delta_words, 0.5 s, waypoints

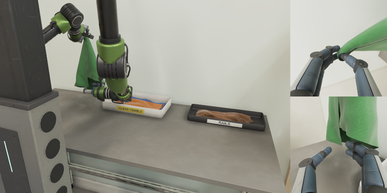R -299 436 1236, -64 5 77, 77 1 64, 35, tips 0 -26 146, 12 25 147, -12 25 147. L -314 156 1279, 8 16 98, -36 93 -12, 0, tips 0 5 146, 12 -5 147, -12 -3 148. Base. Camera 566, 0 37 93, 100 0 0

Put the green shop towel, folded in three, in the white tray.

R left 48 down 3 away 53 open 1t500500500i500501500m500500500 L right 0t500483491i500514494m500515493 B500500500
